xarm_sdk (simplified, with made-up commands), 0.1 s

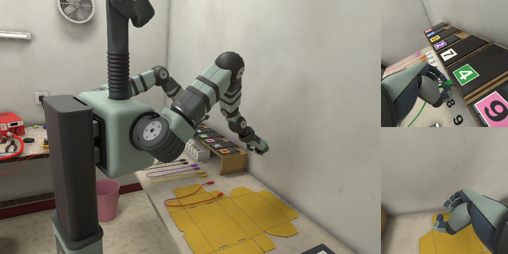R 593 -199 202, 41 28 -87, 57 -82 0, 14, tips 14 21 90, 14 58 92, 5 36 62, -9 34 55. L 642 222 109, 42 -21 -88, -24 -96 11, 2, tips 13 -28 91, 15 -48 92, 6 -38 52, -9 -36 47. Base. Camera -311 -718 647, 65 68 -33, 74 -67 8
right.set_servo_cartesian([593.4, -198.9, 201.7, 179.9, -29.7, 34.6])
right.set_gripper_position(147)
right.move_thumb(13.8, 20.9, 90.4)
right.move_index(14.0, 58.4, 91.6)
right.move_middle(5.5, 36.5, 62.0)
right.move_ring(-8.6, 33.9, 55.4)
left.set_servo_cartesian([641.7, 221.5, 108.7, 172.8, -26.9, -10.9])
left.set_gripper_position(21)
left.move_thumb(12.7, -28.3, 90.8)
left.move_index(15.5, -48.0, 92.4)
left.move_middle(5.7, -37.9, 52.3)
left.move_ring(-9.1, -35.9, 47.1)
base.move(0.0, 0.0, 0.0)

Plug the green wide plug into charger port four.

right.set_servo_cartesian([594.1, -199.4, 201.2, 179.9, -29.6, 34.6])
right.set_gripper_position(149)
right.move_thumb(13.9, 20.7, 90.4)
right.move_index(13.6, 58.4, 91.5)
right.move_middle(5.5, 36.5, 62.1)
right.move_ring(-8.6, 33.9, 55.5)
left.set_servo_cartesian([644.1, 218.3, 109.7, 174.4, -27.0, -7.7])
left.set_gripper_position(0)
left.move_thumb(20.7, -54.3, 71.6)
left.move_index(21.5, -24.7, 71.1)
left.move_middle(5.7, -37.9, 52.2)
left.move_ring(-9.1, -36.0, 47.0)
base.move(0.2, 0.2, 0.0)
